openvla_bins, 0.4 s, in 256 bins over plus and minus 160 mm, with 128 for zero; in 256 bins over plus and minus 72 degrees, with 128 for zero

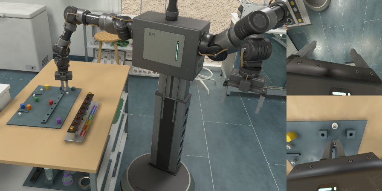R -545 -53 1854, -5 85 52, 99 -3 15, 15. L 345 33 948, -4 85 52, 89 28 -37, 110. Base. Camera 990, 4 -85 -52

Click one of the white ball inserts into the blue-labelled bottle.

168 132 73 128 128 128 18 128 128 128 128 128 128 255 128 128 128
